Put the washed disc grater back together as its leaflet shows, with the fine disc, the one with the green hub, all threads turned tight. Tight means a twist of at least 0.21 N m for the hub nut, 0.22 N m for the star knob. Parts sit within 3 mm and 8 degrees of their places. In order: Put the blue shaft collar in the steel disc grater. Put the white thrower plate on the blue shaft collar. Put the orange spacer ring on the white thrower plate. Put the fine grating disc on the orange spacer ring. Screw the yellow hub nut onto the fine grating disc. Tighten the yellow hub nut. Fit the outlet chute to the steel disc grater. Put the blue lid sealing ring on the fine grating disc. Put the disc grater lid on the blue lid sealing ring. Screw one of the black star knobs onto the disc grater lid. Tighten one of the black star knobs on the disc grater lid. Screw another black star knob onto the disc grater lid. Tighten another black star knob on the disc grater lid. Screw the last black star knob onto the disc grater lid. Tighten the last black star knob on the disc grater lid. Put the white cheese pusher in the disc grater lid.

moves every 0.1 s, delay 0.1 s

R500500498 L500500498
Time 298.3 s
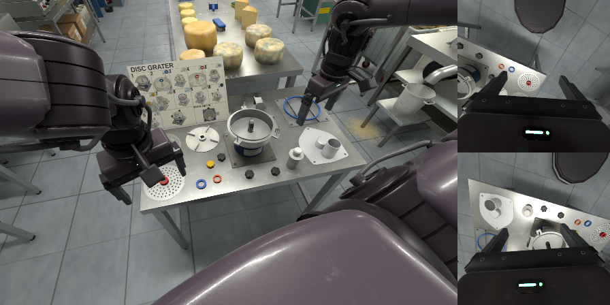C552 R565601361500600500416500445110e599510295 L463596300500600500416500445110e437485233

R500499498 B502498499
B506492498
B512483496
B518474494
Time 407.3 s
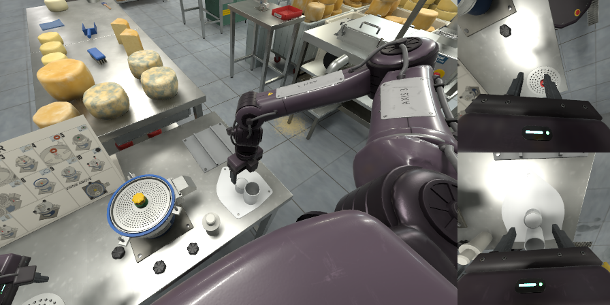C552 R515657343500600500580500560076e578551334 L397635255500600500513500401042e380540188

R498527499500500500500
R499524499
R500521499
R500518499
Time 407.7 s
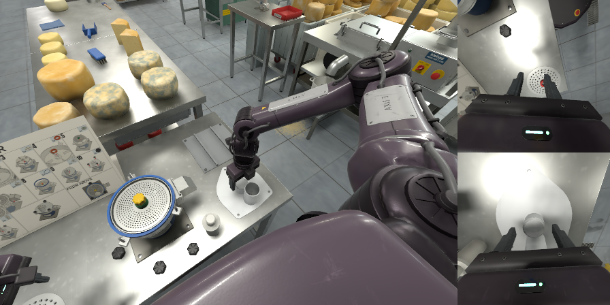C552 R515669342500600500580500560076e574557335 L398636255500600500513500401042e380541188

R501516499
R501509499
R501502500
hold
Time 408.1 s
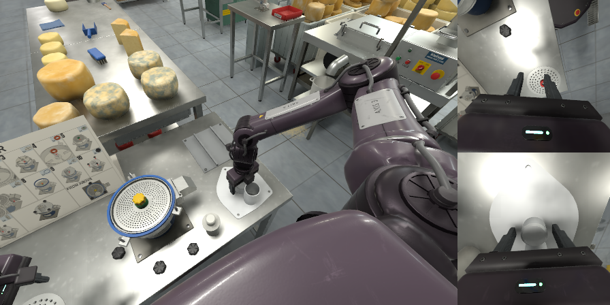C552 R514674343500600500580500560076e573559335 L398636255500600500513500401042e380541188

R501499499500500500460
R501499499500500500460
R500499499500500500460
hold
R500500499500500500460
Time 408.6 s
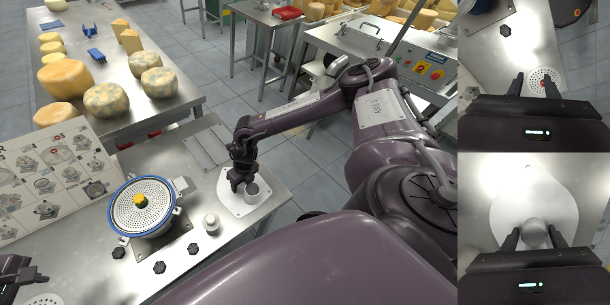C552 R514674343500600500580500560052e573559335 L398636255500600500513500401042e380541188

R501500499500500500490
R501500499500500500490
R501500499500500500490
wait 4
R499483499
R497464498
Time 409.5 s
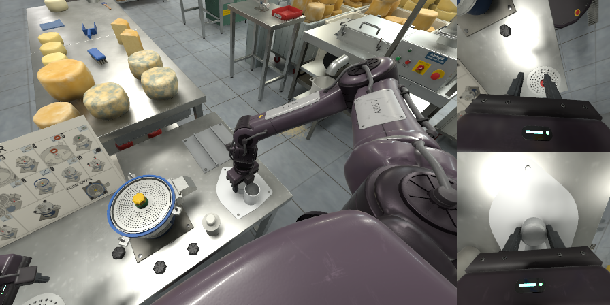C552 R515674342500600500580500560052e573558335 L398636255500600500513500401042e380541188

R491447497
R486437494e503476499 Le500498503
R481435492500501500500e496475501
R476438490e488476503
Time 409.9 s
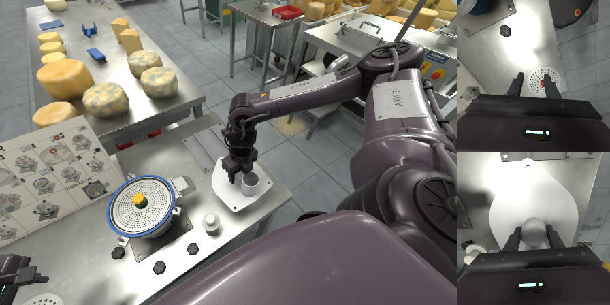C552 R509647340500600500580500559052e576548334 L397635255500600500513500401042e380540188

R466446486e473472507
R457454483500501500500e458463508
R449464479e447462506
R445473477501501500500e442468502
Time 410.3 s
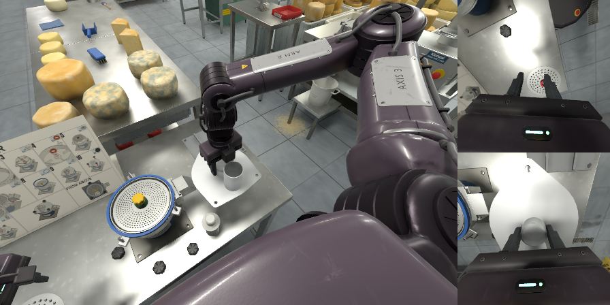C552 R491628333500600500581500558052e560534337 L397635255500600500513500401042e380540188

R443481476e439480499
R442486476500501501500e439490496
R442491475e440497493
R442495475500501501500e439501488
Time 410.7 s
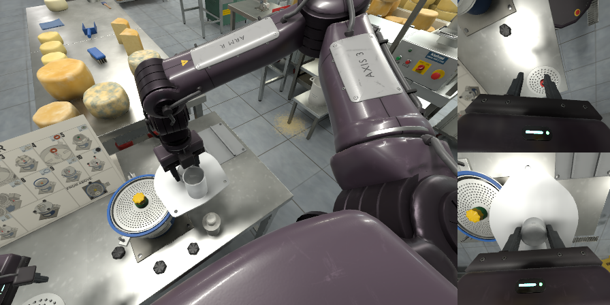C552 R466622323500600500582500557052e535528335 L398635255500600500513500401042e381540188

R442497475e440502483
R444497477500501501500e443495475
R455497480e454495475
R469497486500501500500e467500480
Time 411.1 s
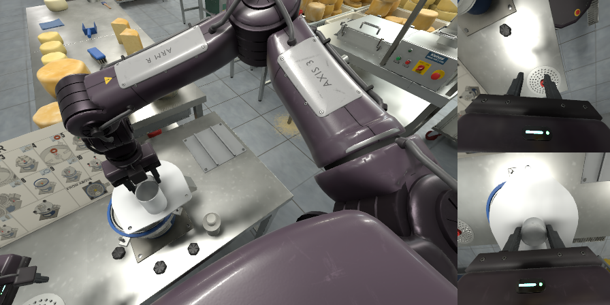C552 R442622313500600500583500556052e511527326 L398636255500600500513500401042e382540188

R485497493e482502489
R497497499500500501500e495501497
Re500500500
hold
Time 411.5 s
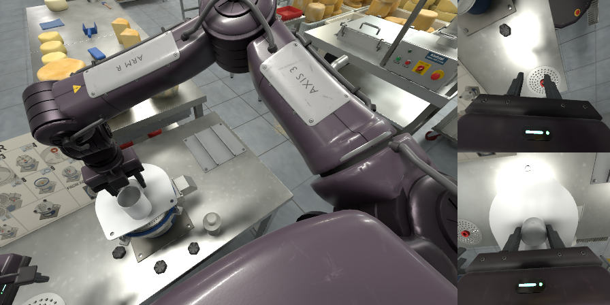C552 R438622311500600500583500555052e507527324 L398635255500600500513500401042e381540188

hold
hold
hold
hold
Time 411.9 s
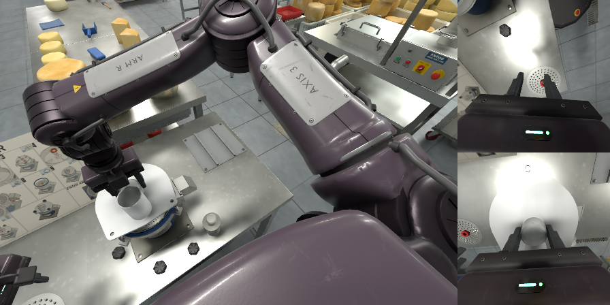C552 R438622311500600500583500555052e507527324 L398635255500600500513500401042e381540188

hold
R503506500
R504514500
R504517500
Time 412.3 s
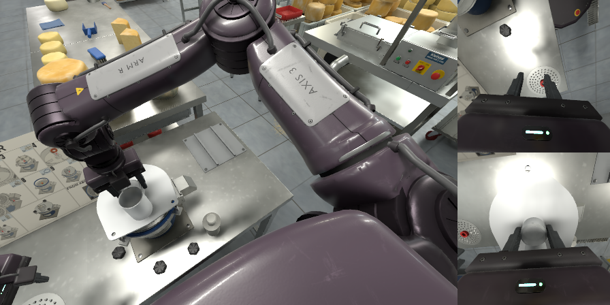C552 R438626311500600500583500555052e507529324 L398635255500600500513500401042e381540188

R502515500
R502514499
R502512499
R502510499
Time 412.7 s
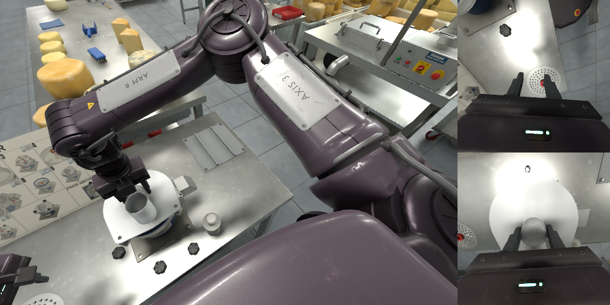C552 R438633311500600500583500555052e506533325 L398635255500600500513500401042e381540188

R502507500
R502503500
hold
hold
R502501499500500500515
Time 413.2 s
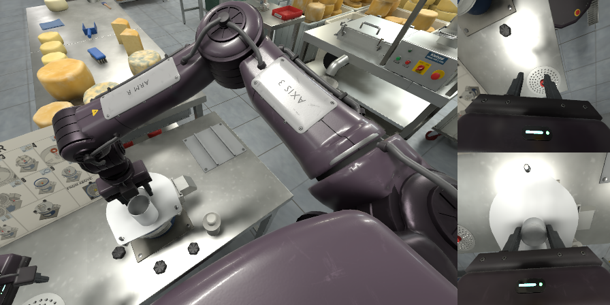C552 R438635311500600500583500555052e505535325 L398635255500600500513500401042e381540188

hold
hold
hold
hold
hold
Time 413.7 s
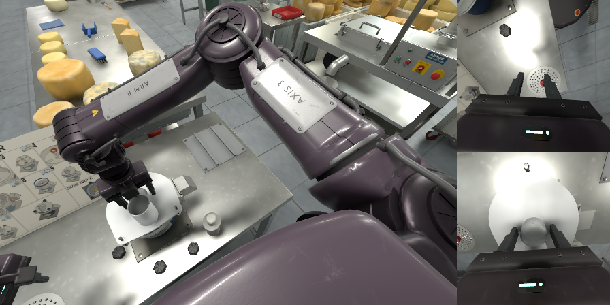C552 R438636311500600500583500555067e505535325 L398635255500600500513500401042e381540188

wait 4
R502499501
hold
hold
hold
R502483499
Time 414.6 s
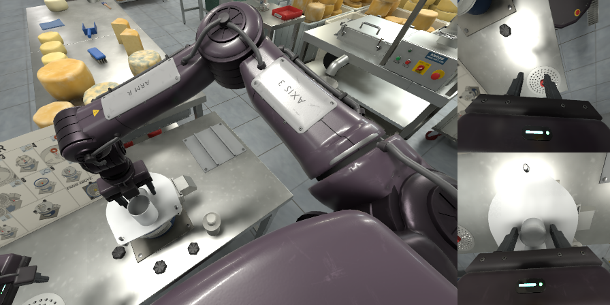C552 R438636312500600500583500555067e505535325 L398635255500600500513500401042e381540188

R503465500500500500485 L502499500500498500510
R509451502500495500500e513470498 L504498503500488501500
R519448503500487500500 L506498507500475502500
R537463508500474500500 L508498510499462503500
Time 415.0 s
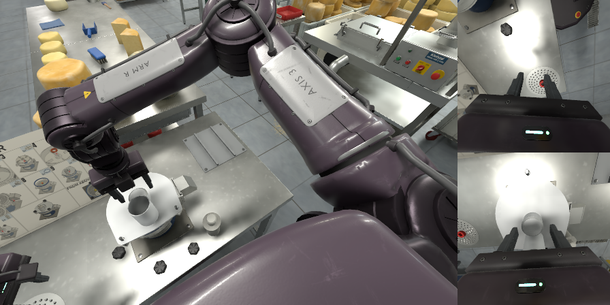C552 R441620312500600500580500560054e513523325 L399635256499600500526500403049e381539191

R554486513500462500500 L510497513498454503500
R561507515500457499500 L511497515498450503500e499493532
R558521513500458499500 L511498515498449502500e501492531
R552532511499461499500 L510498513497449502500e500497527
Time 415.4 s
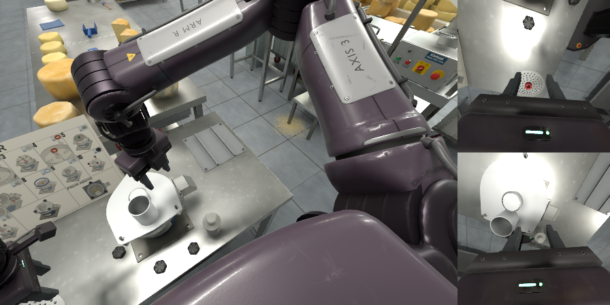C552 R463616318500600501536499593052e533518331 L402634262496600495582500443052e380536204

R548539510499464500500 L510497512497449501500e501501525
R546543509500466500500 L511498513497449500500e501502522
R546543509500467500500e533531514 L511498514497449500500e502503520
R546543510500466500500e542546515 L512497514497449499500e503497517
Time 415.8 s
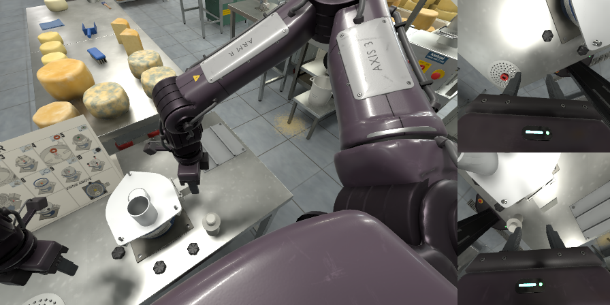C552 R483634322500600500482500598052e547526336 L406634268502599489599500516052e380537213

R547543511500466500500e546551510 L513497514497449498500e503497512
R546541510500467500500e546549502 L513497515497450498500e501503509
R542538509501470500500e544544496 L512498515498450498500e499510504
R533530507501476500500e533531493 L511498515499449497500e498510498
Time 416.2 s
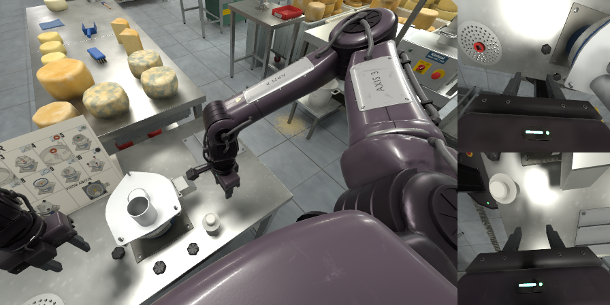C552 R503652326500600499438501578052e568547337 L411633274513599490560500580052e380538215

R523521504500482500500e519515495 L510499515499449496500
R511510502500490500500e507505499 L509504514500452496500
Re501502501 L508514513500459497500
L505535508500475498500e498525504
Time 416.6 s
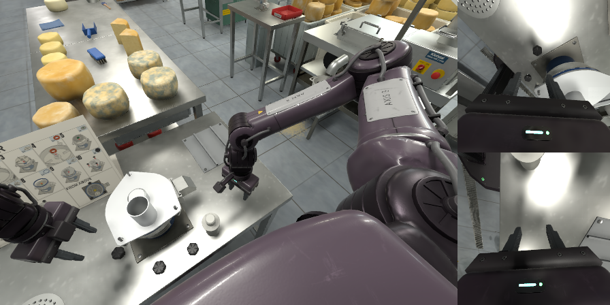C552 R511660329500600500422500563052e573552335 L415634281521598502491500600052e379543213

L502551503500490500500e499528511
L500550499e500523512
Re498501501 L500537499501500500500e502517509
L501518498
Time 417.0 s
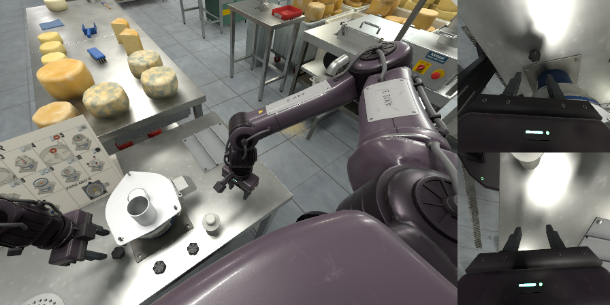C552 R511659329500600500422500563052e574551335 L416653283522598505475501597052e379552217

L500505498
hold
hold
hold
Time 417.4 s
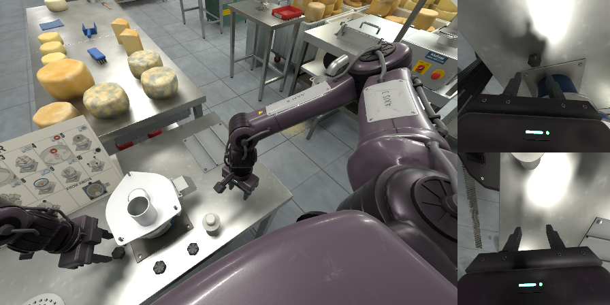C552 R511660329500600500422500563052e574552335 L416657283522597506475500597052e379554217

hold
R500500499
R499500498 L501499499
hold
R500499499
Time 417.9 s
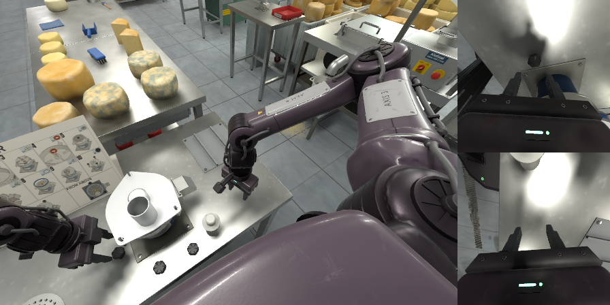C552 R511661329500600500422500563052e573552335 L416657283522597506475500597052e379554217

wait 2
L499512499
L499525499500501500500
L499530498
L499528499500501500500
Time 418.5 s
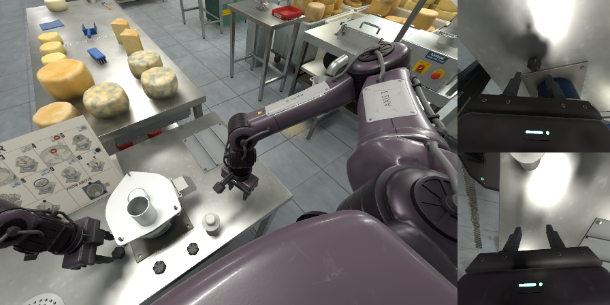C552 R511661329500600500422500563052e573552335 L416664283522597505476500597052e380558219

L499525499
L500521499
L500512499
hold
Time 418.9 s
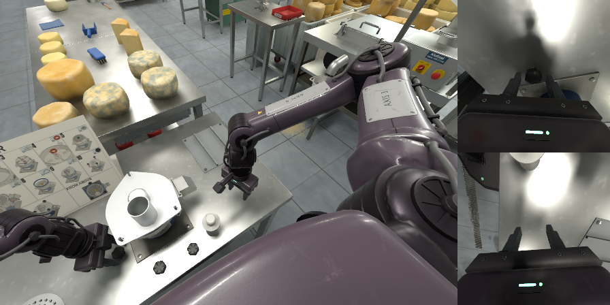C552 R511661329500600500422500563052e573552335 L416675283522597505477501597052e381563222

hold
L501499499500500500460
L500499499500500500460
L500499499500500500460
hold
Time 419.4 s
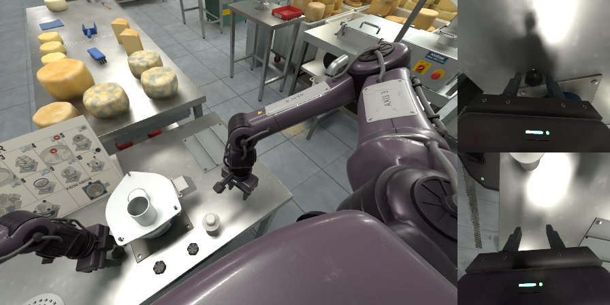C552 R511661329500600500422500563052e573552335 L415675283522597505477501597051e381563222

hold
L501499499501500500463
hold
hold
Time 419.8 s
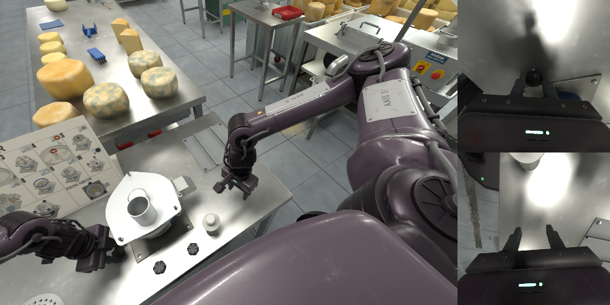C552 R511661329500600500422500563052e573552335 L416675283522597505477500597033e381563221

hold
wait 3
L500485499e499490503
L500469499e497483498
L501454500
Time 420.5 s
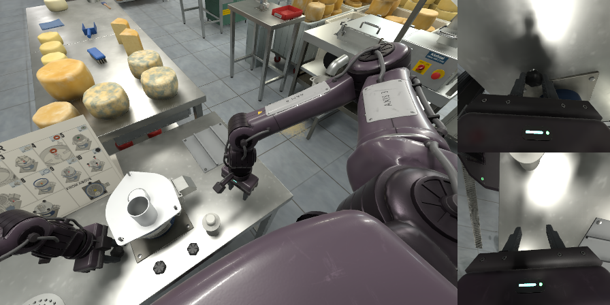C552 R511660329500600500422500563052e573552335 L415668283522597506477500597033e380559220

L501445499499500500500
L500441499
L501441500499499500500
L502443505500495500500e501478495
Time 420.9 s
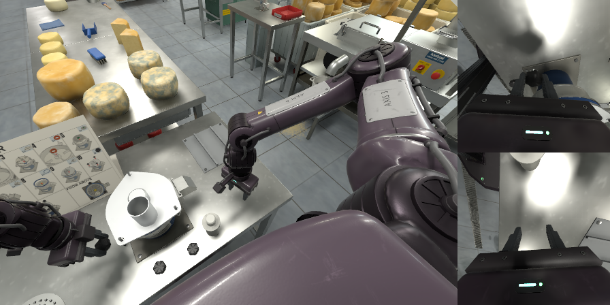C552 R511661329500600500422500563052e573552335 L416644283521598505476500597033e379549214

L503448512500489500500e502478501
L505463529500475500500
L507479545500462500500
L508488552500456500500
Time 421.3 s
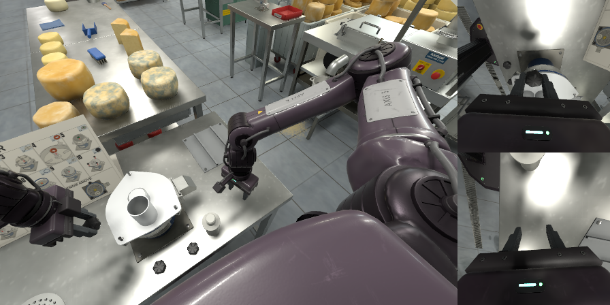C552 R511660329500600500422500563052e573552336 L417627296518598512443500582033e380543219

L508490553500453500500
L508491552501453500500e517499545
L508491550501454500500e521498546
L507490546501457500500e525495545
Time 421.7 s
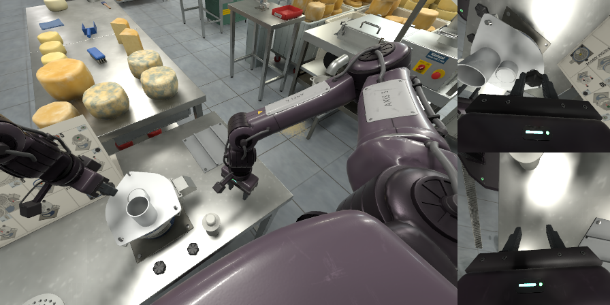C552 R511660329500600500422500563052e573552335 L421623319506598521404500526033e387543237

L506492540501462500500e527490540
L504494531501470501500e525487531
L503496520501479500500e521489523
L501497509501489500500
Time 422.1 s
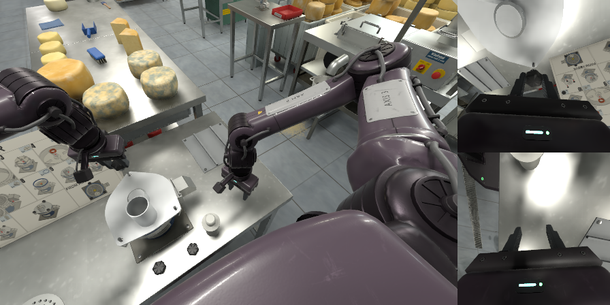C552 R511660328500600500422500563052e573552335 L422621333495597522402500480033e397538251

hold
hold
hold
hold
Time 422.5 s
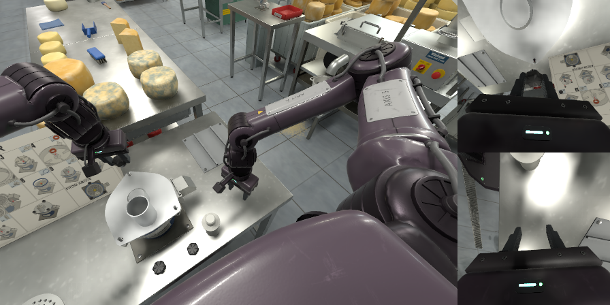C552 R511660328500600500422500563052e573552335 L422620334495597522403500477033e398537252

hold
hold
hold
hold
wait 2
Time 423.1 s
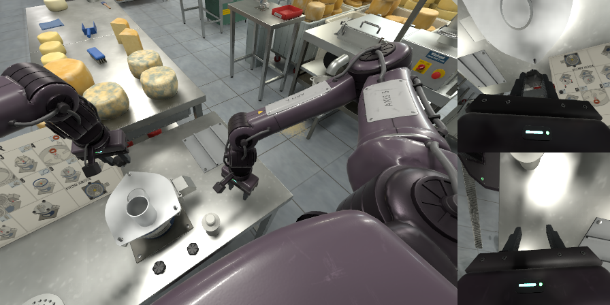C552 R511660328500600500422500563052e573552335 L422620334495597522403500478033e398537252

L499499498
hold
L499499498
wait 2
L500510498500501500500
L499521497
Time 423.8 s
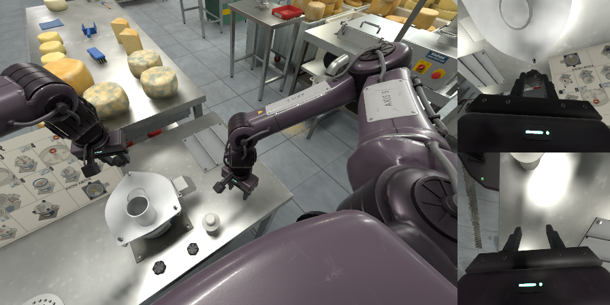C552 R511660328500600500422500563052e573552335 L422622334495597522402500478033e398538252

L499523497500501499500
L499518498
L500513498
R500499499 L500509498
